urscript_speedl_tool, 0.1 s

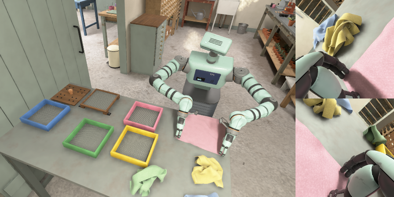R 235 844 697, 0 100 0, -39 0 -92, 38, tips 13 14 105, 18 64 105, 3 65 106. L 469 843 585, 0 100 1, 47 -1 88, 38, tips 12 -14 105, 18 -65 105, 3 -65 105. Base. Camera 858, 3 63 77, 100 -4 0

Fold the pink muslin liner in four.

speedl(in_tool([-0.001, -0.002, 0.011, 0.00, 0.00, 0.00]), a=5) # right
rq_move(135) # right
set_thumb([0.000, 0.000, 0.000]) # right
set_index([0.000, 0.000, 0.000]) # right
set_middle([0.000, 0.000, 0.000]) # right
speedl(in_tool([-0.002, 0.002, 0.016, 0.00, 0.00, 0.00]), a=5) # left
rq_move(133) # left
set_thumb([0.000, 0.000, 0.000]) # left
set_index([0.000, 0.000, 0.000]) # left
set_middle([0.000, 0.000, 0.000]) # left
set_base([0.000, 0.000, 0.00])
